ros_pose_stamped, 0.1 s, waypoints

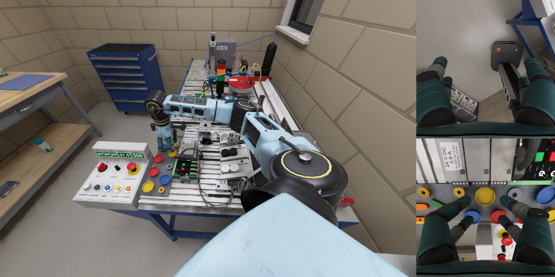R 532 -238 90, -1 0 -100, -66 75 0, 42, tips 18 -29 131, 19 29 131, -19 29 131, -19 -29 131. L 379 301 304, 0 0 -100, 0 -100 0, 112, tips 19 66 131, 19 -66 131, -19 -66 131, -19 66 131. Base. Head -46 46. Camera 110 -57 571, 48 -50 -72, -72 -70 0
right_pose: {position: {x: 0.5318, y: -0.2379, z: 0.0901}, orientation: {x: 0.351, y: -0.936, z: -0.001, w: 0.005}}
right_gripper: {position: 0.0420}
right_thumb: {thumb_x: 0.0184, thumb_y: -0.0292, thumb_z: 0.1313}
right_index: {index_x: 0.0186, index_y: 0.0290, index_z: 0.1307}
right_middle: {middle_x: -0.0186, middle_y: 0.0294, middle_z: 0.1314}
right_ring: {ring_x: -0.0186, ring_y: -0.0289, ring_z: 0.1306}
left_pose: {position: {x: 0.3790, y: 0.3014, z: 0.3040}, orientation: {x: -1.000, y: 0.000, z: 0.001, w: 0.000}}
left_gripper: {position: 0.1117}
left_thumb: {thumb_x: 0.0186, thumb_y: 0.0661, thumb_z: 0.1310}
left_index: {index_x: 0.0186, index_y: -0.0661, index_z: 0.1310}
left_middle: {middle_x: -0.0186, middle_y: -0.0661, middle_z: 0.1310}
left_ring: {ring_x: -0.0186, ring_y: 0.0661, ring_z: 0.1310}
base: {forward: 0.0000, left: 0.0000, turn_left: 0.000}
head: {pan: -0.799, tilt: 0.800}

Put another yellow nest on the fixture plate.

right_pose: {position: {x: 0.5311, y: -0.2384, z: 0.0869}, orientation: {x: 0.356, y: -0.934, z: -0.001, w: -0.002}}
right_gripper: {position: 0.0421}
right_index: {index_x: 0.0186, index_y: 0.0286, index_z: 0.1307}
right_middle: {middle_x: -0.0186, middle_y: 0.0294, middle_z: 0.1315}
right_ring: {ring_x: -0.0186, ring_y: -0.0290, ring_z: 0.1306}
left_pose: {position: {x: 0.3792, y: 0.3010, z: 0.3040}, orientation: {x: -1.000, y: 0.000, z: 0.001, w: 0.000}}
base: {forward: 0.0002, left: 0.0001, turn_left: 0.001}
head: {pan: -0.802, tilt: 0.794}
